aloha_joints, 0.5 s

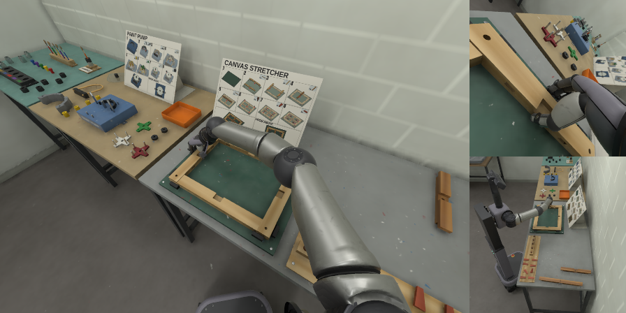R joints 87 9 74 48 -69 -40 -19, 640 63 18, -1 0 -100, 63 78 -1, 34, tips 13 16 104, 19 62 105, 4 62 105, -10 62 102. Torso joints 773. Base. Head -8 49. Camera 129 -12 584, 65 -9 -76, -14 -99 0
[1.515, 0.154, 1.291, 0.839, -1.207, -0.707, -0.334, 0.42, 0.013, 0.016, 0.104, 0.019, 0.062, 0.105, 0.004, 0.062, 0.105, -0.010, 0.062, 0.102, 0.773, 0.000, 0.000, 0.000, -0.144, 0.859]

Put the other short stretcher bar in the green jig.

[1.510, 0.153, 1.289, 0.837, -1.206, -0.702, -0.336, 0.26, 0.013, 0.015, 0.104, 0.019, 0.062, 0.105, 0.004, 0.062, 0.105, -0.010, 0.063, 0.102, 0.773, 0.000, 0.000, 0.000, -0.144, 0.859]
